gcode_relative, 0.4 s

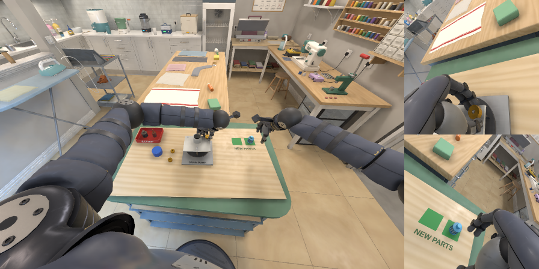R 667 -67 163, 0 0 -100, 97 26 0, 59, tips 14 9 124, 24 84 126, 6 83 125, -10 40 66, -21 39 59. L 588 188 132, 0 0 -100, -62 -78 0, 19, tips 15 -30 124, 24 -64 125, 6 -64 125, -10 -40 66, -21 -39 59. Base. Head 22 46. Camera 125 31 648, 65 26 -72, 38 -93 0

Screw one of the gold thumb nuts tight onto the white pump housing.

T1 G91 G1 X0.0 Y0.0 Z0.0 A0.0 B0.0 C0.0 S58.9
T2 G91 G1 X0.6 Y0.2 Z0.0 A0.0 B0.1 C-20.5 S0.5
T2 M100 (thumb) 1.4 -17.6 -6.4
T2 M100 (index) -1.5 9.7 -3.1
T2 M100 (middle) -1.0 9.3 -4.1
T2 M100 (ring) 0.1 0.0 -4.1
T2 M100 (little) 0.3 0.0 -2.4
